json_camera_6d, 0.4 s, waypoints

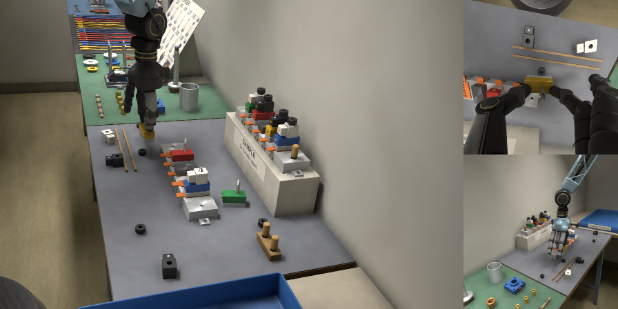R -244 -100 1338, -8 87 48, -42 -47 78, 34, tips 0 -31 176, 30 99 175, 0 27 179, -30 99 175. Camera 681, 9 -88 -47
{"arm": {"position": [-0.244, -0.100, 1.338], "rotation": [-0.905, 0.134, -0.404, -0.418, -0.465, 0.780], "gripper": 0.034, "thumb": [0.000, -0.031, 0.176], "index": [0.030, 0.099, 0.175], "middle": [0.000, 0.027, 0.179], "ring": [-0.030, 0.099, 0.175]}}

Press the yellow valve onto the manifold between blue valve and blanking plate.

{"arm": {"position": [-0.190, -0.069, 1.242], "rotation": [-0.918, -0.255, 0.304, 0.387, -0.412, 0.825], "gripper": 0.020, "thumb": [0.000, 0.000, 0.163], "index": [0.030, 0.099, 0.175], "middle": [0.000, -0.017, 0.157], "ring": [-0.030, 0.099, 0.175]}}
